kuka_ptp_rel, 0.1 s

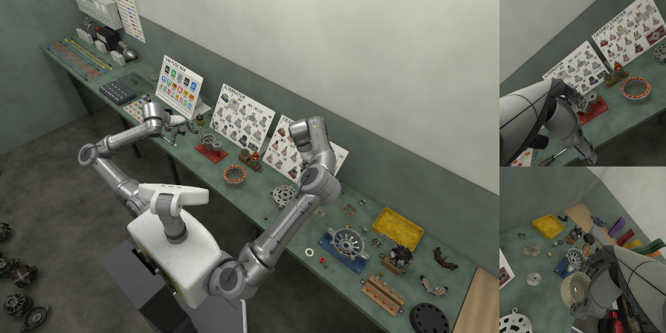R joints 121 36 -116 64 -69 107 -56, 645 -149 298, -13 0 -99, -1 -100 0, 62, tips 12 10 134, 26 87 135, 7 88 135, -11 47 60. L joints -10 85 44 138 87 -89 42, 432 457 305, 0 0 -100, -100 0 0, 104, tips 9 10 133, 25 -112 135, 6 -113 135, -11 -113 131. Torso joints 703. Base. Camera -118 -444 1254, 50 42 -76, 66 -75 2

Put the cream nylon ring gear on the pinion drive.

R: GRIP(47.2)
SET_base({forward 0.0, left 16.5, turn_left -0.07})
